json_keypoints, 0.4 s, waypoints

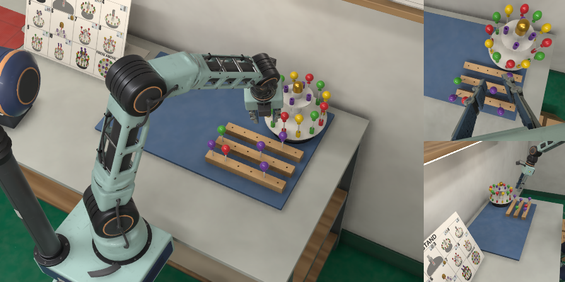R 506 -158 192, 32 11 -94, 48 -87 6, 39. Base. Camera -441 -613 1421, 51 35 -78, 50 -87 -6
{"arm": {"points": [467.9, -171.0, 304.7, 491.4, -131.9, 189.8, 520.2, -183.7, 193.4]}, "base": [0.0, 0.0, 0.000]}

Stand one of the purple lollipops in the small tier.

{"arm": {"points": [391.7, -183.8, 271.9, 442.3, -139.5, 168.1, 459.6, -196.3, 169.3]}}
